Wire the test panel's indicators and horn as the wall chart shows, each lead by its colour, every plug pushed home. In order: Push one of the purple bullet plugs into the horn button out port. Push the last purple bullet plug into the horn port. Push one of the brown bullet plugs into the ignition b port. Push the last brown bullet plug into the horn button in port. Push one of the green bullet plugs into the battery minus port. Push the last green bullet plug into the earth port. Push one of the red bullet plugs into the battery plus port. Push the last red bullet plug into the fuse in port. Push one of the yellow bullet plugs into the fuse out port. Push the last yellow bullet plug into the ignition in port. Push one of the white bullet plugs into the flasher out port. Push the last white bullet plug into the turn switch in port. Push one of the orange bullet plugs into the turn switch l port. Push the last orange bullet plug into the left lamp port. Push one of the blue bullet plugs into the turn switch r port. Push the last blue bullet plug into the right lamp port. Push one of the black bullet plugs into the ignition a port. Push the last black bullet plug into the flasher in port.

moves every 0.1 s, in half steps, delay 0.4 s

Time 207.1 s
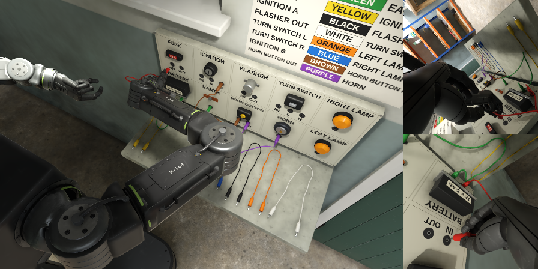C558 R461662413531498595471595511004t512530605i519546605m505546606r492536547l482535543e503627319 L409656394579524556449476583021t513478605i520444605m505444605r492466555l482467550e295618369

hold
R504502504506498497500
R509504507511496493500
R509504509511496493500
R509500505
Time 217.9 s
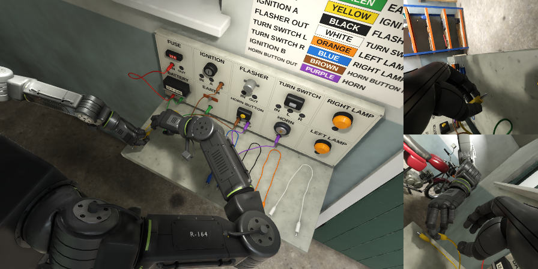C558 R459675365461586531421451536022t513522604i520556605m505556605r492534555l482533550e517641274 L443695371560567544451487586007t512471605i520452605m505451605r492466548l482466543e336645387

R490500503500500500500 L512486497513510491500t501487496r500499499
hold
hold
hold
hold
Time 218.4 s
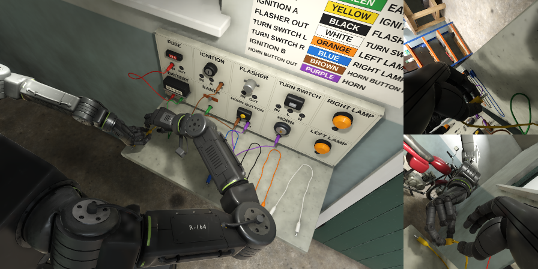C558 R454676368460586531420451533022t513522604i520556605m505556605r492534555l482533550e516642279 L446690371581541543467471590007t512471605i520452605m505451605r491465547l482465543e335643388

hold
hold
L500500498
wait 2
R496508500
R492516501502502502500
R486528503506502501500
R484534505508504503500
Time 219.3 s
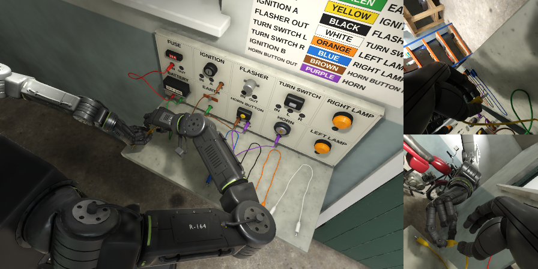C558 R454676368460586531420451534022t513522604i520556605m505556605r492534555l482533550e516642280 L447689371581539543467470590007t512471605i520452605m505451605r491464547l482465543e335643388

R483536510
R483534510
R485528509
R490520505
R492510503
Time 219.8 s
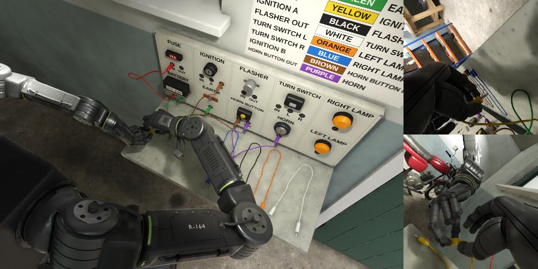C558 R452680369459585533421449533022t513522604i520556605m505556605r492534555l482533550e515645280 L447689371581539543467470590007t512471605i520452605m505451605r491464547l482465543e335643388

hold
hold
Rt500502500i500497500m500497500
R500500498t500504500i500495500m500495500
Rt500504500i500495500m500495500
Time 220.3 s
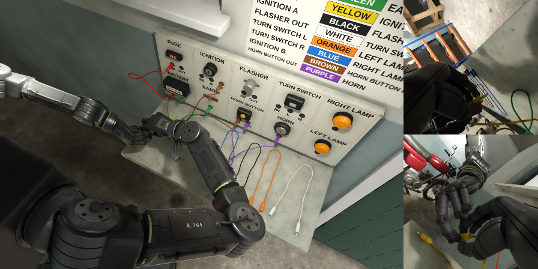C558 R450685371459584535421448533022t513522604i520556605m505556605r492534555l482533550e512649281 L447689371581539543467470590007t512471605i520452605m505451605r491464547l482465543e335643388

Rt500504500i500494500m500495500
R498500498t500504500i500494500m500495500
Rt500505500i500494500m500495500
Rt500505500i500494500m500495500
Rt500506500i500494500
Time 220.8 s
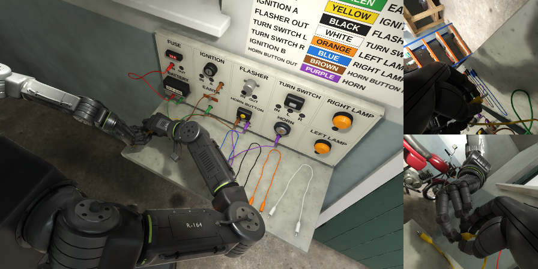C558 R450686371459584535421448533014t513525604i520552606m505551605r492534555l482533550e512650281 L447689371581539543467470590007t512471605i520452605m505451605r491464547l482465543e335643388

Rt501504499i500498499m500499499
Rt501508497i499496498m500497498
Rt502513496i499495498m500495497r500500498l500500498
Rt502514495m500494497
Rt502512496i499498498m500496498r500500498l501500498 Lt501489497i499506498m500504499
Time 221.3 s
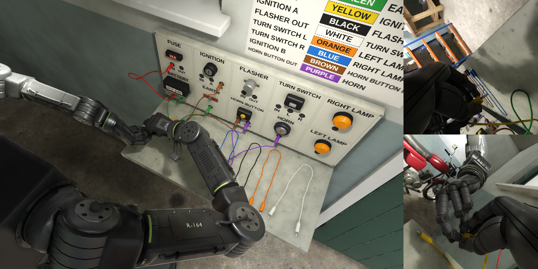C558 R450686371459584535421448533007t512527605i520545606m505547606r492534555l482533550e512650281 L446690371581540543467470590007t512471605i520452605m505452604r491464547l482465543e335643388

Rt502513496i499498498r500500498l501501498 Lt501488496
Rt502512496i499498498r500500498 Lt501489497
Ri499498498r500500498l500500498 Lt501491497i500505498m500503499
hold
Ri499498498r500500498l500500498 L500498498
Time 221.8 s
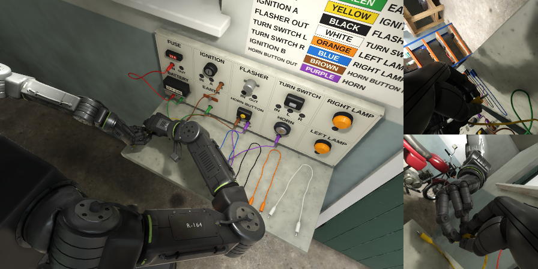C558 R450686371459584535421448533005t512528605i520543606m506546605r492534553l482533548e512650281 L447690371581539543467470590007t512472605i520452605m505451605r491464547l482465543e335643388

Li499504499
hold
Ri500498498r500501498l500501498
hold
Lt501495499i499502499m500502499
Lt500501500i500500499m500501500
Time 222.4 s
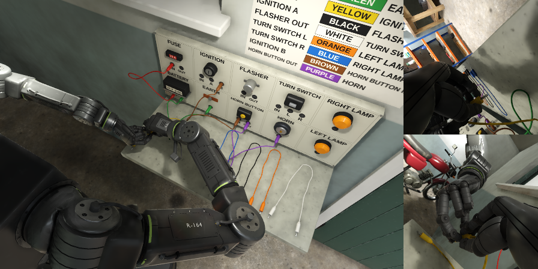C558 R450686371459584535421448533005t512527605i520543606m506546605r492534550l482533545e512650281 L447689371581539543467470590007t512472605i521453605m506451605r491464547l482465543e335643388

Rt503512496i499498498r499501499l500501500 Li500499500m500499500
Lt500502500i500498500m500498500
Lt500502500i500497500m500497500
Lt500503500i500497500m500496500
Lt500504499i500493500m500493500r500500502l500501502
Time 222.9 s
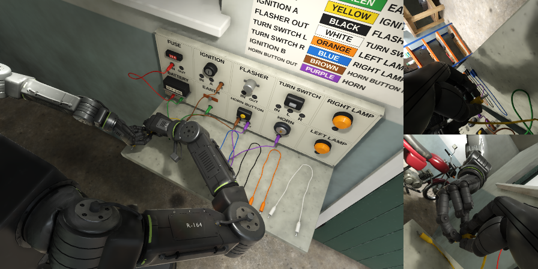C558 R450686371459584535421448533004t512528605i520543606m506546605r492535548l482534543e512650281 L447689371581539543467470590008t512472605i520452605m506451605r491464547l482465543e335643388

Lm499492500r500501503
Lt501502500m499495501r500502506l501502504
Lt501500500i500499500m500499500l500501502
Lm500502500r500500503l501502503
Rt504511497i499497498 Lm500502500r500500503l501501502
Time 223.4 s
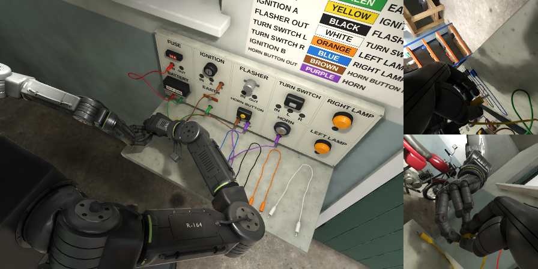C558 R450686371459584535421448533004t512528604i520543606m506546605r491536547l482535543e512650281 L447689371581539543467470590017t512476605i520448605m506447605r491464547l482465543e335643388

L496498496r500500502l501501502
L487494493r500500502
L481490488l500500501
L472486484
R500498498 L469492489496498502500
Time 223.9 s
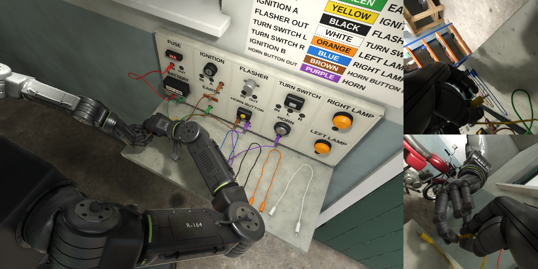C558 R450686371459584535421448533004t512528604i520543606m506546605r491536547l482535543e512650281 L447689371581539543467470590021t513477604i520444605m505443605r491466553l482468548e335643388

R502498498 L466504499492494505500l500499501
R506496495 L467514507481484512500
R507496493 L469520511470472519500
R509494491 L471518513460462526500
R511494491 L477516510454458528500
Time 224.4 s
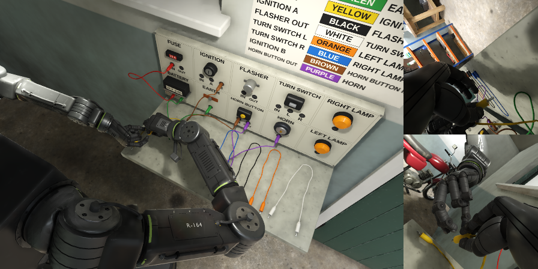C558 R450686371459584535421448533004t512528604i520543606m506546605r491536547l482535543e512650281 L444688369581540543467470590021t513477604i520444605m505444605r491466555l482468549e331643387

R511494493498500500500 L481514510453458530500
R513496493 L485512509453456530500
R513496493498500498500 L485512509453456530500
R513496491498500498500 L487512509453456530500
R511494491498500498500 L489512509453456530500
